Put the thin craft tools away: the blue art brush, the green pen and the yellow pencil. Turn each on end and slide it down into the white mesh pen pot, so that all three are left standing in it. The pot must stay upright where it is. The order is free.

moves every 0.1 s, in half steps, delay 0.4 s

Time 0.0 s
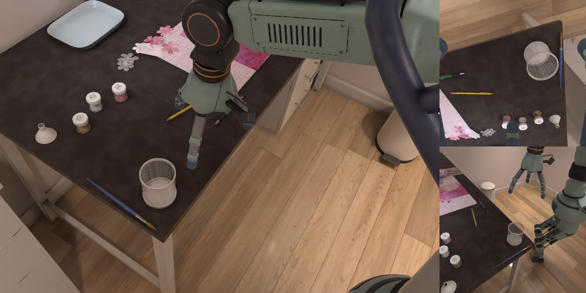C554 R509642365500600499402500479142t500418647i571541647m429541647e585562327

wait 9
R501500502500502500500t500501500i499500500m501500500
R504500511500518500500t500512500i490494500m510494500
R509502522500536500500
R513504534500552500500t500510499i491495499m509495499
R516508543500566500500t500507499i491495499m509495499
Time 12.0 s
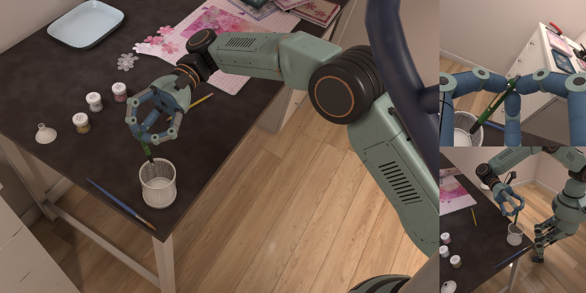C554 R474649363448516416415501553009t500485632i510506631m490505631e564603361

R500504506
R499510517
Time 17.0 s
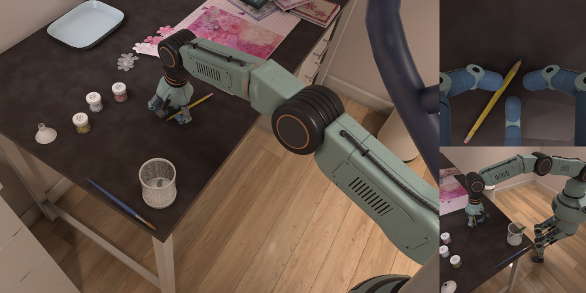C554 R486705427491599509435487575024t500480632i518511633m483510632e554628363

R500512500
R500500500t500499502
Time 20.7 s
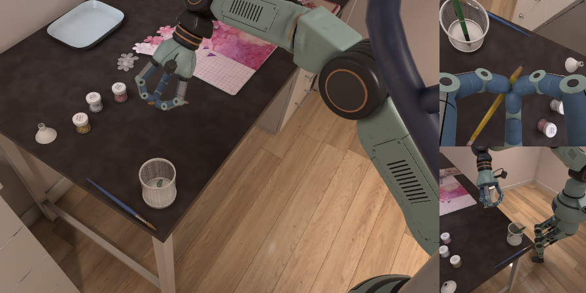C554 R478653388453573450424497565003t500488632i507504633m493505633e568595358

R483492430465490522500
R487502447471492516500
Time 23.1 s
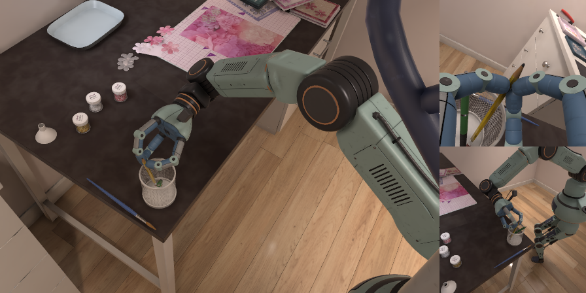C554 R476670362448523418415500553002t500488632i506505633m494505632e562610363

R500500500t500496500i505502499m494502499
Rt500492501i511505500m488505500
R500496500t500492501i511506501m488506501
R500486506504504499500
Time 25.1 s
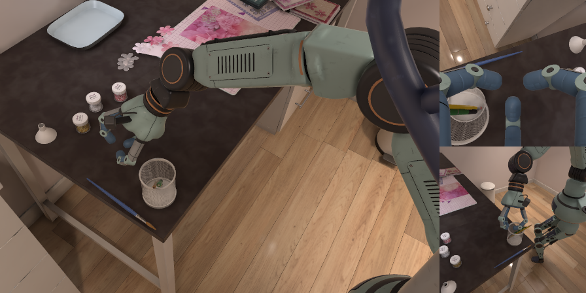C554 R461666367449586494490501600026t500479633i518511633m482511633e565579336

R476568491491548467500
R483570493489540474500
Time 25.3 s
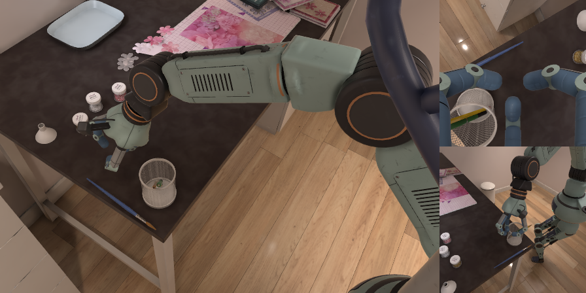C554 R458671366463593502511502599026t500479633i518511633m482511633e557585334

R487576492489536478500
R494576494491528484500
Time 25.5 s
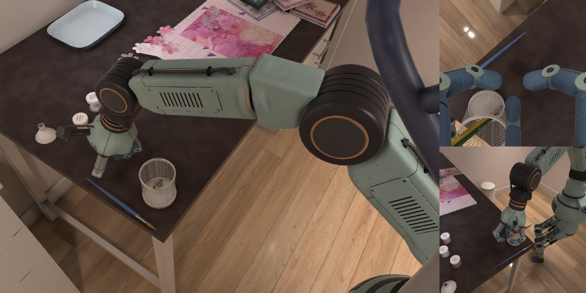C554 R455677366478597506529501596026t500479633i518511633m482511633e548596333

R498572494494520489500
R501558497496512495500
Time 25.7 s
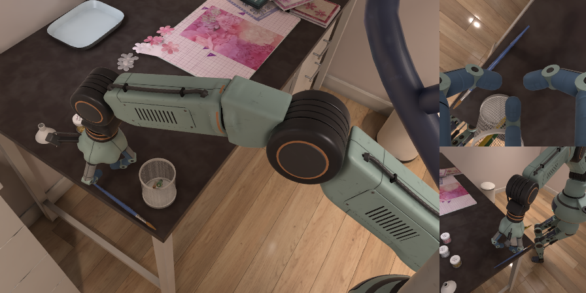C554 R453685365490599504544501590026t500479633i518511633m482511633e540609333

R504544499497506497500
R502522499
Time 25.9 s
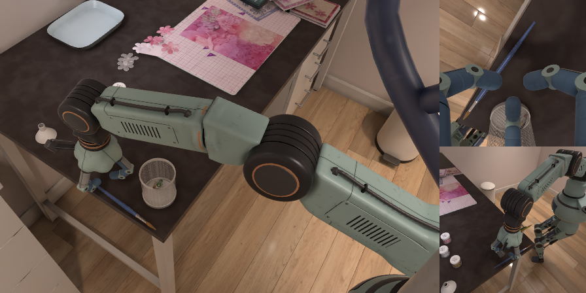C554 R452694364497600502554500584026t500479633i518511633m482511633e536621333

R499508498500502500500
hold
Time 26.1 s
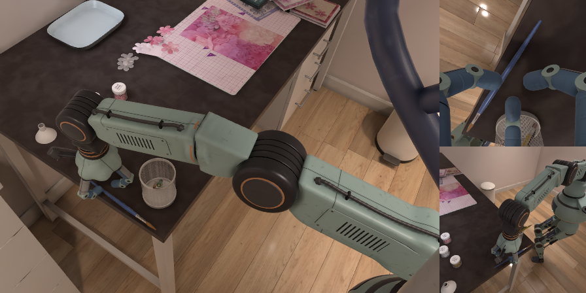C554 R453700363499600500558500582026t500479633i518511633m482511633e534628334

R500498500
hold
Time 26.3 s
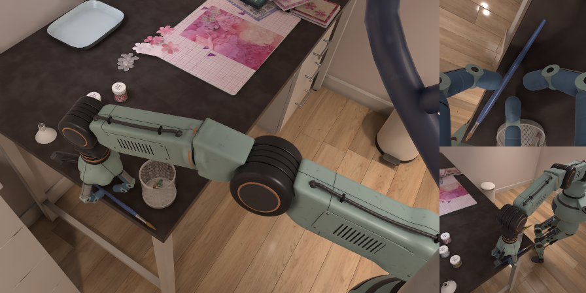C554 R453703363500600499559500581026t500479633i518511633m482511633e534630334

R504500499500498500500
R507504496
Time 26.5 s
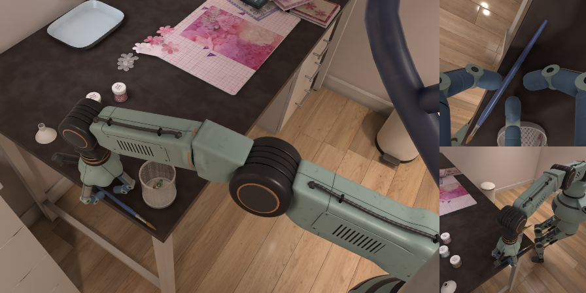C554 R453703363500600500559500581026t500479633i518511633m482511633e534630334

R509506495502498499500
R507508496502498499500
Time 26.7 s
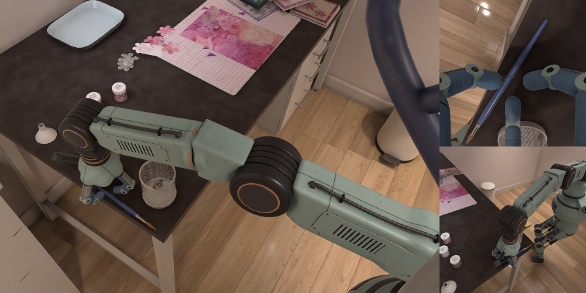C554 R453703363500600500559500581026t500479633i518511633m482511633e534630334

R501508497
R500512500
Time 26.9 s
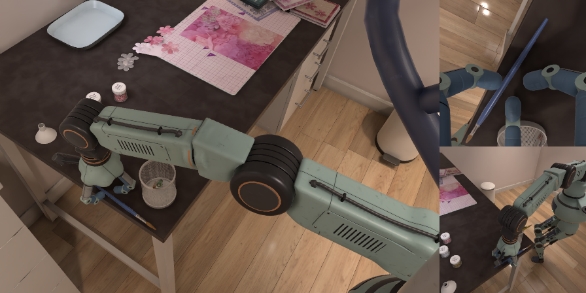C554 R454704363500600500558500581026t500479633i518511633m482511633e534627334

R500512500
R500512500
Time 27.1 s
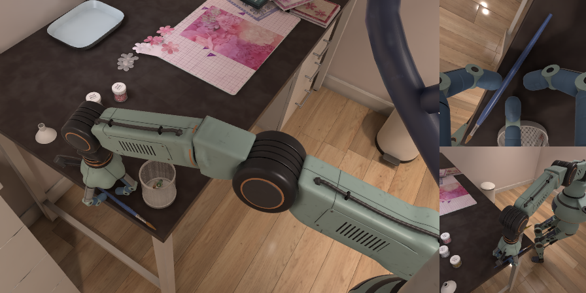C554 R454704362500600500558499581026t500479633i518511633m482511633e535625334

R500512500
R501512502
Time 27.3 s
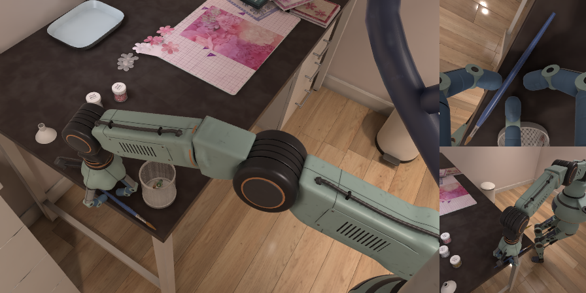C554 R454705362500600501558499582026t500479633i518511633m482511633e535626333

R500500500
hold
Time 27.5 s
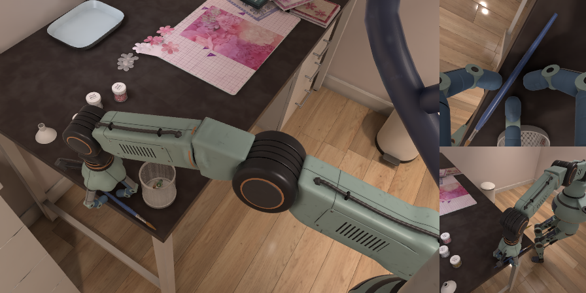C554 R454707362500600501558499582026t500479633i518511633m482511633e535626334

hold
hold
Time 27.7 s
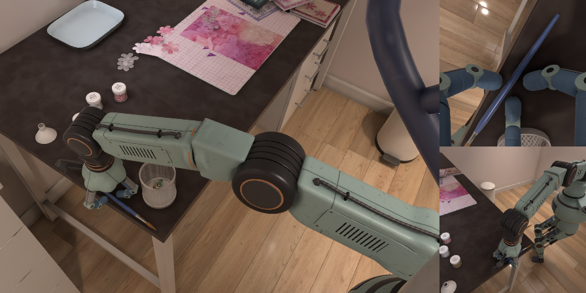C554 R454707362500600501558500582025t500479632i518511632m482510632e535627334

Rm499500500
hold
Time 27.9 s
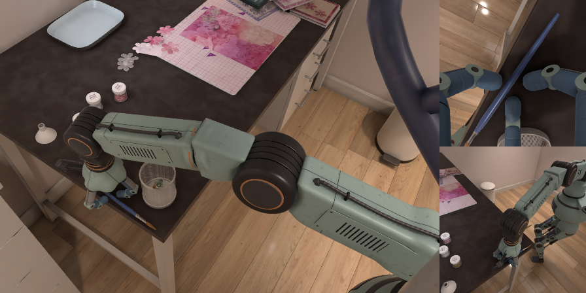C554 R454707362500600501558499582026t500479632i518511633m482511633e535627334

Rt500505500i496497500m504497500
hold
R501502502i496497500
Rt500504500i495497500m504498500
Rm504498500
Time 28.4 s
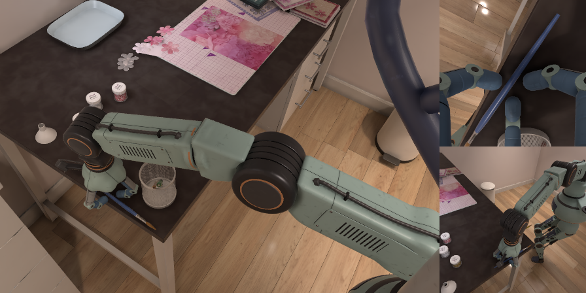C554 R454707362500600501558499582024t500480632i517510633m482510633e535627334

Rt500504500i496498500m504498500
Rt500504500i496498500m504498500
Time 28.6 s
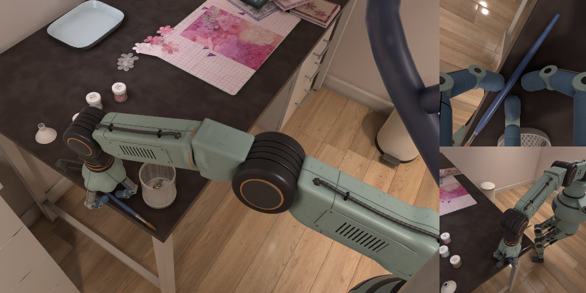C554 R454707362500600501558499582018t500483632i515508633m485508633e535627334

Rt500502500i496498500m504498500
Rt500498500i496497500m504497500
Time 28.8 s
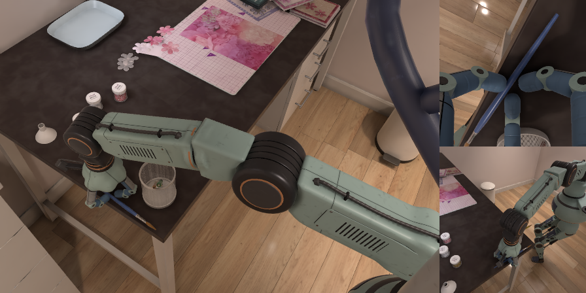C554 R455707362500600501558499582012t500486632i512506633m488507632e535627334

Ri496497500m504497500
Ri496497500m504497500
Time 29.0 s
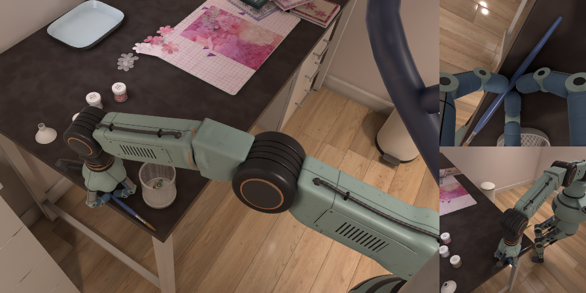C554 R454707362500600501558499582008t500487632i510506633m490506633e535627334

Rt500503499i498499498m502499498
Rt500505498i496498496m504498496
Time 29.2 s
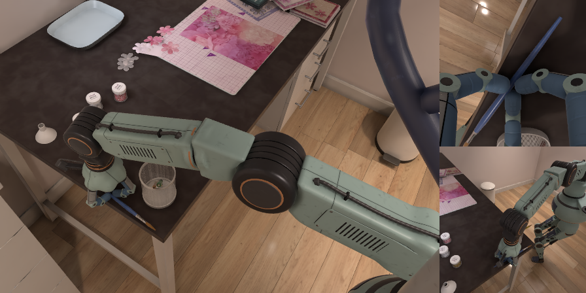C554 R454707362500600501558499582006t500488633i508506633m491506633e535627334

hold
R499500498t500504498
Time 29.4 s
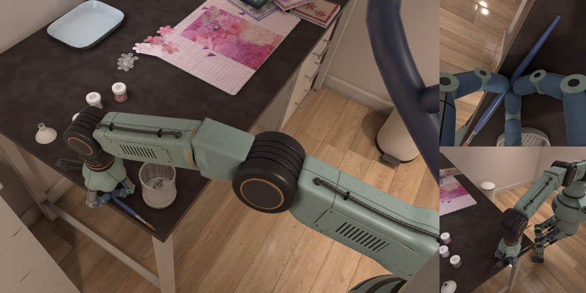C554 R455707362500600501558499582004t500485633i507504633m493504633e535627334

R499490496501496504500t500504498
R498476492504494507500
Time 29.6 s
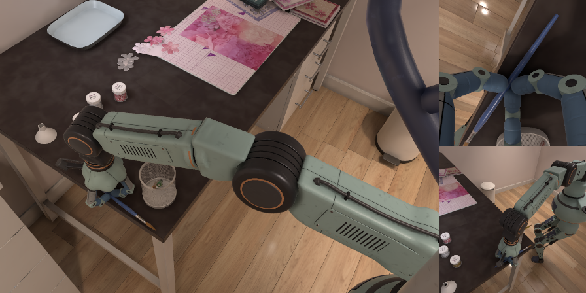C554 R455707362500600501558499582004t500486633i507504633m493504633e535627334

R496460487506490511500
R496448480508486512500
